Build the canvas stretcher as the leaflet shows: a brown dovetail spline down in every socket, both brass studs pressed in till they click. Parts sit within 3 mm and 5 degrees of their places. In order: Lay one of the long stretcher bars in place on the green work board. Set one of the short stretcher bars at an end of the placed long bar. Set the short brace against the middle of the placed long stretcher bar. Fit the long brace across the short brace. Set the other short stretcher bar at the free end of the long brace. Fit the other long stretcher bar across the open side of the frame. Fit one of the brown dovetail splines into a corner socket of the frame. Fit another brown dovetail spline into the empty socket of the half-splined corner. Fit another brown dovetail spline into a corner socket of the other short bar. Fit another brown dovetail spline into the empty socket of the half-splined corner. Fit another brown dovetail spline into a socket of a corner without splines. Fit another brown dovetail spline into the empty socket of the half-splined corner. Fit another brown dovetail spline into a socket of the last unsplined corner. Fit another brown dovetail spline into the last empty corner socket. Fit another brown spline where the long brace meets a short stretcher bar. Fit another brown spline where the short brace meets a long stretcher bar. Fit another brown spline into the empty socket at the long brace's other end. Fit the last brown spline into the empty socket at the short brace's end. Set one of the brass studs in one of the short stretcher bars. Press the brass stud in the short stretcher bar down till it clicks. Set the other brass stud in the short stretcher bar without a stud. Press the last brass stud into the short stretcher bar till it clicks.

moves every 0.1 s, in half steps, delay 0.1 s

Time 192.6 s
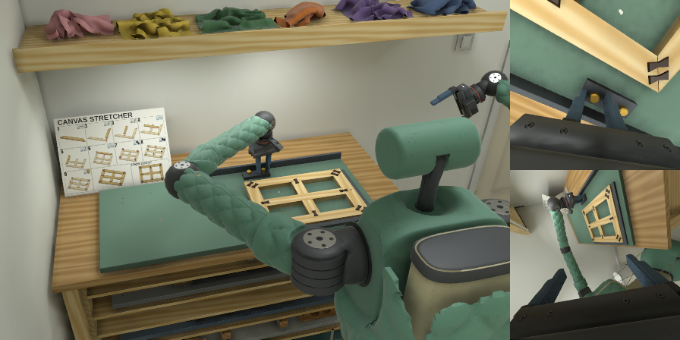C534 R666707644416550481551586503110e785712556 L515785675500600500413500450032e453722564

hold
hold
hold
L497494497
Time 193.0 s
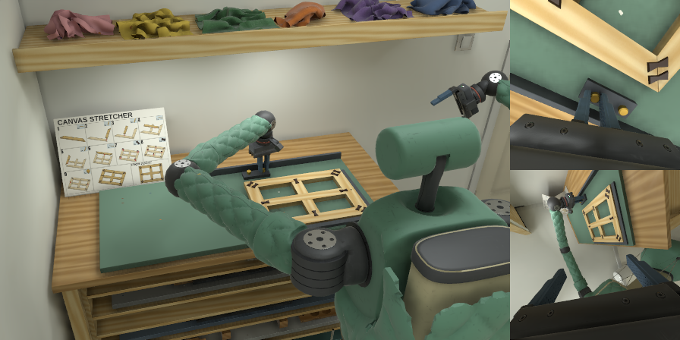C534 R666707644416550481551586503110e785712556 L515784675500600500413500450016e453721565

L497472497
L498446492
L495438462
L492448428
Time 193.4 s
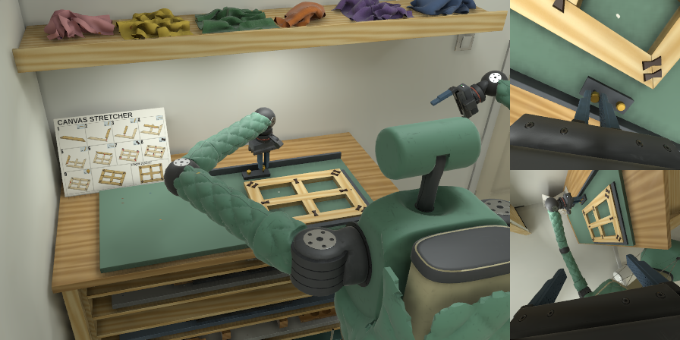C534 R666707644416550481551586503110e785712556 L515778674500600500414500450016e451718562

L486464405
L487482396e450498444
L488494394e452500441
L490498392e453502439
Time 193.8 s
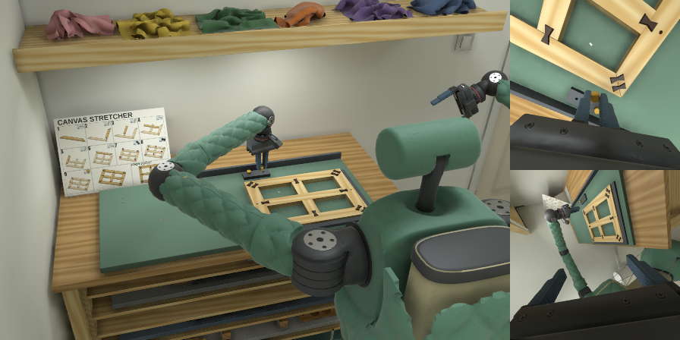C534 R666707644416550481551586503110e785712555 L513772657500600500414500450016e441716552

Re493510514 L490502392e458506442
L490500394e460506439
L489502396e461508437
Re494504512 L489504406e466506442
